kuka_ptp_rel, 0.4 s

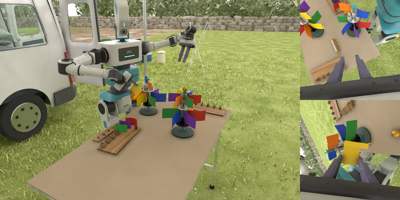R joints 88 71 -97 113 -39 65 35, 341 -142 1031, -24 78 -57, -28 -62 -73, 54. L joints 115 74 -89 94 -57 104 -63, 399 341 1159, -3 -42 -91, -100 5 1, 38. Torso joints 403. Base. Camera 1439 -1085 1527, -65 66 -38, 71 70 -1

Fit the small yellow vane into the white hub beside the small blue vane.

R: PTP_REL {A1 -7.93, A2 2.62, A3 2.51, A4 7.75, A5 9.46, A6 -7.84, A7 -16.36}
R: GRIP(44.3)
